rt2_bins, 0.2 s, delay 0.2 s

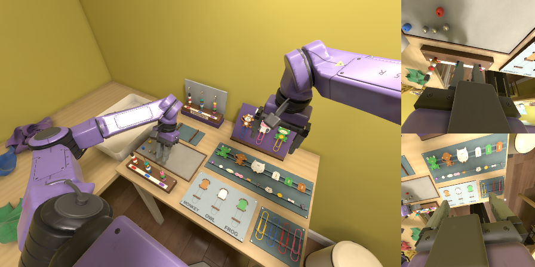R 488 38 286, 0 0 -100, 0 -100 0, 94. L 382 387 75, -43 -1 -90, 2 -100 0, 22. Base. Camera 118 42 653, 57 36 -74, 53 -85 0

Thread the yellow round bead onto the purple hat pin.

0 128 128 128 128 128 128 0 142 159 119 128 128 128 195 128 128 128
